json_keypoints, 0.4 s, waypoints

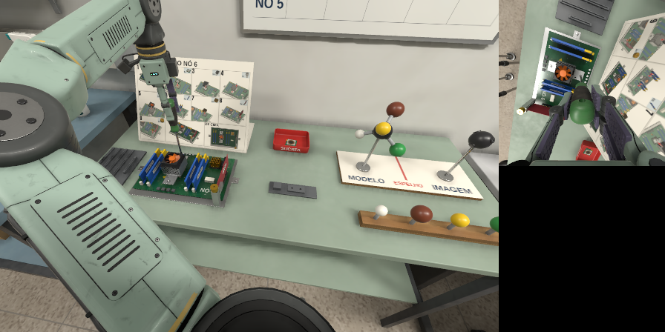R 733 316 202, 0 0 -100, 95 30 0, 31. Base. Head 9 46. Camera 236 13 529, 69 10 -72, 15 -99 0
{"arm": {"points": [733.1, 315.3, 322.1, 709.0, 307.8, 202.0, 757.8, 323.2, 202.1]}, "base": [0.0, 0.0, 0.000], "head": [0.151, 0.800]}

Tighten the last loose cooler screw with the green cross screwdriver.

{"arm": {"points": [733.6, 315.1, 313.7, 714.2, 307.5, 193.7, 752.9, 323.3, 193.7]}, "base": [0.0, 0.2, 0.000]}
